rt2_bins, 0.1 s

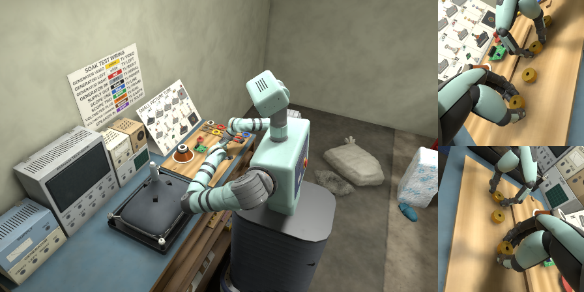R 393 -243 804, 0 0 -100, 68 73 0, 19, tips 13 23 104, 20 56 105, 5 55 105. L 398 -130 805, 0 0 -100, -79 61 0, 20, tips 13 -23 104, 20 -56 105, 6 -55 105. Base. Camera -99 873 1868, 32 -71 -63, -91 -41 0

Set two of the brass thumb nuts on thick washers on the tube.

0 128 128 133 128 128 128 242 128 128 128 128 128 128 128 128 128 128 129 141 128 128 128 239 128 128 128 128 129 128 128 128 128 128 128 128
